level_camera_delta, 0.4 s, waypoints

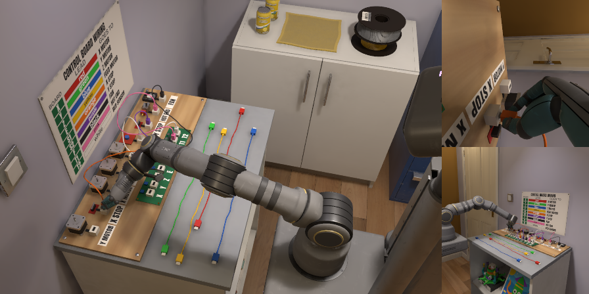R -330 1052 746, -68 73 3, -24 -18 -95, 0, tips 13 32 104, 13 52 105, 6 37 53. Base. Camera 1960, 0 74 68, 100 0 0

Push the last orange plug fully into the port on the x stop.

R500509499503498499499t506519492i504479491m500500501 B500500500
